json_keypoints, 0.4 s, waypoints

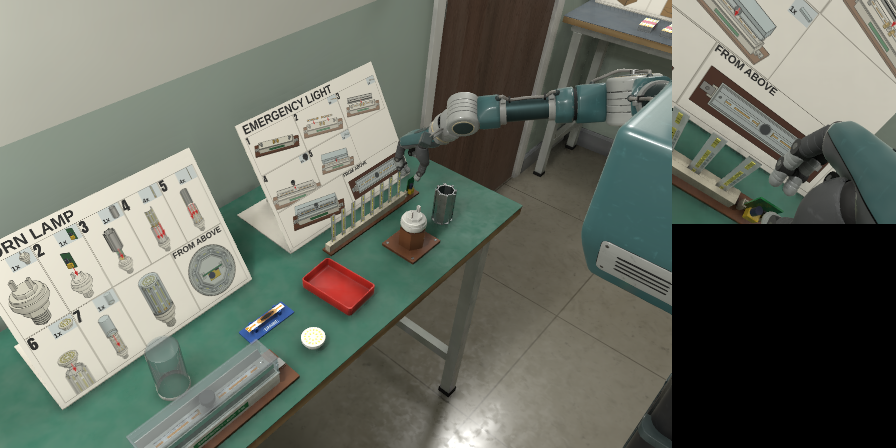R 616 -252 71, 0 1 -100, 100 0 0, 21, tips 15 29 125, 24 65 125, 6 65 125, -10 40 66, -21 39 60. Base. Camera -30 674 874, 53 -54 -66, -72 -70 0
{"arm": {"points": [616.0, -253.0, 191.2, 595.8, -252.0, 71.2, 636.6, -251.8, 71.3], "thumb": [14.8, 28.8, 124.6], "index": [23.5, 64.6, 125.4], "middle": [6.0, 64.7, 125.0], "ring": [-10.0, 40.0, 66.0], "little": [-21.1, 38.8, 59.6]}, "base": [0.0, 0.0, 0.000]}

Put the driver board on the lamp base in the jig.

{"arm": {"points": [615.8, -253.1, 173.2, 595.9, -252.1, 53.1, 636.5, -252.0, 53.3], "thumb": [14.8, 29.7, 124.0], "index": [23.4, 64.8, 125.3], "middle": [6.0, 64.3, 125.0], "ring": [-10.2, 40.2, 65.6], "little": [-21.2, 39.4, 58.9]}}
